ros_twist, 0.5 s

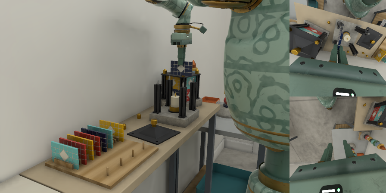R 361 -347 372, 1 0 -100, 78 62 1, 34. L 503 -29 236, -1 0 -100, -47 88 0, 5. Base. Camera -383 701 379, 82 -51 -25, -53 -85 0

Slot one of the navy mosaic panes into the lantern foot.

right_twist: {linear: {x: 0.000, y: 0.000, z: 0.000}, angular: {x: 0.00, y: 0.00, z: 0.00}}
right_gripper: {position: 0.034}
left_twist: {linear: {x: 0.000, y: -0.003, z: -0.022}, angular: {x: -0.03, y: 0.02, z: 0.00}}
left_gripper: {position: 0.000}
cmd_vel: {linear: {x: 0.000, y: 0.000}, angular: {z: 0.000}}
